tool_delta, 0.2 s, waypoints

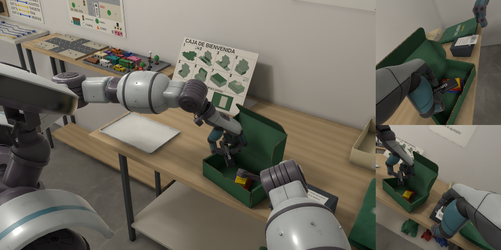R 248 732 806, 1 97 25, 53 -21 82, 49, tips 21 23 153, 29 93 155, 5 93 155. L 126 778 1076, 0 100 0, -99 0 -14, 9, tips 24 -38 133, 26 -78 135, 9 -56 78. Base. Camera 898, -1 52 85, 100 1 0

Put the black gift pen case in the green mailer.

R500500500500501501499t500500500i500499499m500500500 L538455530500500499491t500493497i501507497m500500501 B500500501
